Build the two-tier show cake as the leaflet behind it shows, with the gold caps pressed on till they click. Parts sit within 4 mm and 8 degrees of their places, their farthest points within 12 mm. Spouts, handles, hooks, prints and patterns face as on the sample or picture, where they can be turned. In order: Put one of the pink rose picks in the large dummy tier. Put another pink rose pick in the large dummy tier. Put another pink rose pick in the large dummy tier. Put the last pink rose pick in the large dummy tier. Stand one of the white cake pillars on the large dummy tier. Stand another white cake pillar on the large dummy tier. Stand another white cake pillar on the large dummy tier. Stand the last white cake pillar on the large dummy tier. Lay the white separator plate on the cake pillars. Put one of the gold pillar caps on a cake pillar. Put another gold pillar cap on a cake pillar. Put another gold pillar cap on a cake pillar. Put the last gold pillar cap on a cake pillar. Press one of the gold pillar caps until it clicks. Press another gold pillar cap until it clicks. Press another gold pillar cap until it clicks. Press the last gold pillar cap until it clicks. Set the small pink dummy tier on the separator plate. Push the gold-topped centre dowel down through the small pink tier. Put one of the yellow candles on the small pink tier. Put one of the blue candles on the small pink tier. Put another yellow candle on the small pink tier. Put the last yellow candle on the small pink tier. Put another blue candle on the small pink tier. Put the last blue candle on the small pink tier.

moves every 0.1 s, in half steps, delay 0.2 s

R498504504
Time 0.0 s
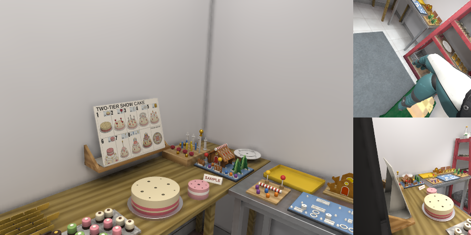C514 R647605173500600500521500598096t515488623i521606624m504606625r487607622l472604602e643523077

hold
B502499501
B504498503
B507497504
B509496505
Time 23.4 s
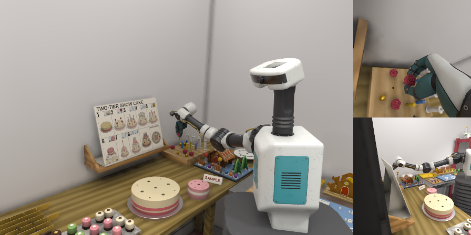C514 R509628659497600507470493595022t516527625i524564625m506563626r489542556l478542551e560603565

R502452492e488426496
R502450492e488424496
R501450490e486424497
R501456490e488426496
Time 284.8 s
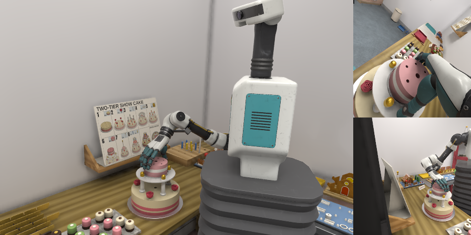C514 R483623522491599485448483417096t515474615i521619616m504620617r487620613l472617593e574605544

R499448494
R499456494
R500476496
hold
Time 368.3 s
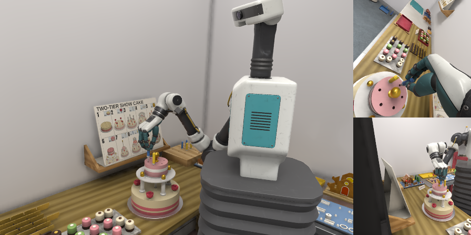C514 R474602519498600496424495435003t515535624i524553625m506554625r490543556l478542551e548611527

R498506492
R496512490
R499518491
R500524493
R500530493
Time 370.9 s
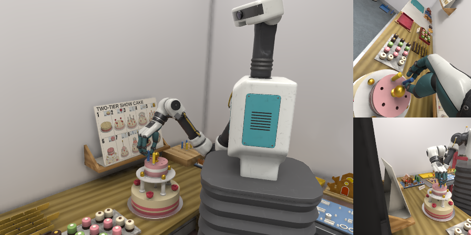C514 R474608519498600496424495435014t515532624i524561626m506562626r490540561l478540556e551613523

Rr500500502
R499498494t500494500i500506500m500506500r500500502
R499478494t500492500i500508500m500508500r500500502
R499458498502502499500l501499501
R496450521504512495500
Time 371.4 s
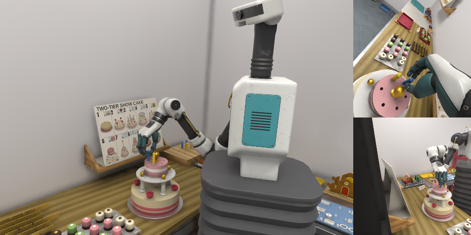C514 R474607519498600496424495435023t515528624i523566625m506566626r490540565l478540559e550612524

R496458547506524491500
R496476570507534489500
R498490581509538488500
R500500584509538488500
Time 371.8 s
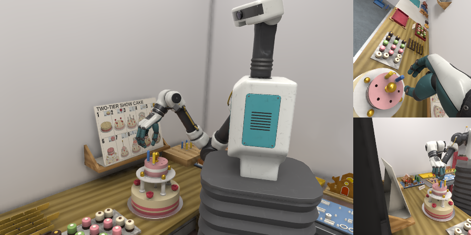C514 R473599527502600499416501446030t515525624i523569626m506570626r490540566l479539560e547607534

R502502583509540488500
R505506584507540489500
R507508585507540489500
R508508586507540489500
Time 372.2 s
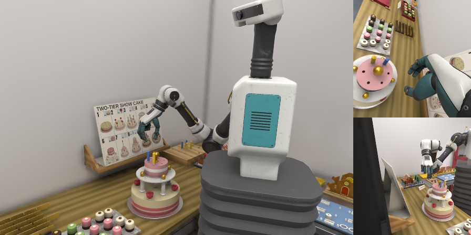C514 R474599544510599502405510469030t515524624i523569626m506570626r490540566l479539560e551601545

R511508587507540489500
R514508588508540490500
R517508588508540490500
R518506587507542493500
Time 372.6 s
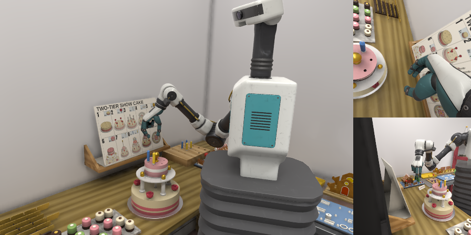C514 R476600562518598502402518495030t515524624i523569626m506570626r490540566l479539560e556595553

R522506585507542493500
R526506588507540493500
R528508588507540493500
R531506589507542496500
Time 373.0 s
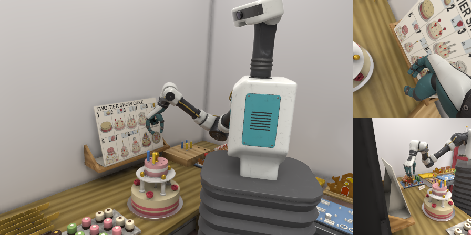C514 R480601579523597501405522523030t515524624i523569626m506570626r490540566l479539560e560589560

R535506587507542496500
R537502587508542498500
R540502588510542496500
R543502586508542498500
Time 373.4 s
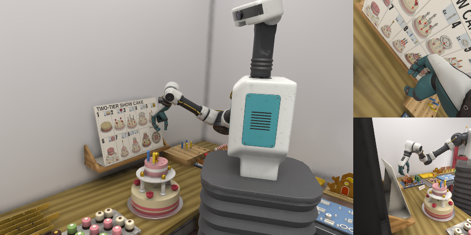C514 R485602597526597498416524548030t515524624i523569626m506570626r490540566l479539560e565582565

R546504587508542498500
R550502585509542499500
R552500585510542501500
R556500583511542503500
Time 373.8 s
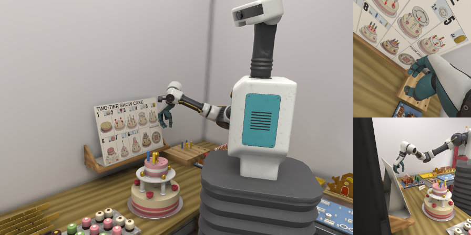C514 R493603614526596495432522570030t515524624i523569626m506570626r490540566l479539560e569577568

R557500582509540504500
R561500580510540505500
R563498579511542507500
R564500578511542507500
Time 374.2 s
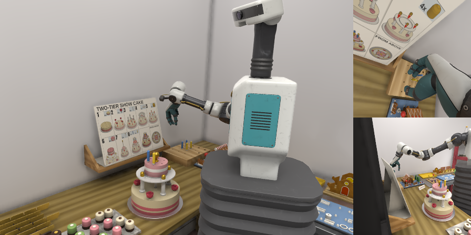C514 R502603631523597494453516587030t515524624i523569626m506570626r490540566l479539560e573572571

R568500576511542507500
R568500573512540509500
R570500572513540510500
R571500569515540512500
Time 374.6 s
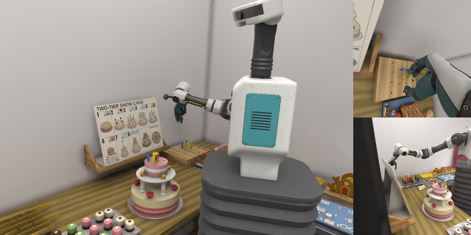C514 R511604647517598495478509597030t515524624i523569626m506570626r490540566l479539560e574568572

R570502568514540515500
R569502566515538517500
R569502563513534518500
R564502550510526513500
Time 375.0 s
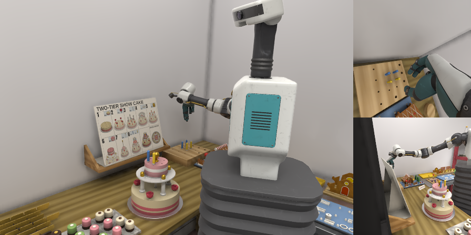C514 R522605662508600499503501600030t515524624i523569626m506570626r490540566l479539560e573567573

R553500533506516510500
R535500511
R523496495504504502500
R516496483
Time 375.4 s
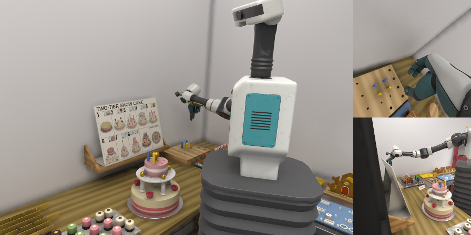C514 R529606672502600502515498599030t515524624i523569626m506570626r490540566l479539560e569567573

hold
hold
R517496482
R517506482e462512495
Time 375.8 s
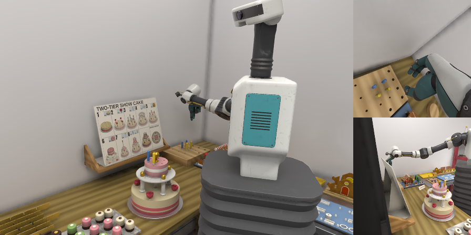C514 R529606673502600502515497599030t515524624i523569626m506570626r490540566l479539560e567567573

R516522483e460528496
R516538483e460546496
R516552483e460556496
R516556483e462556495
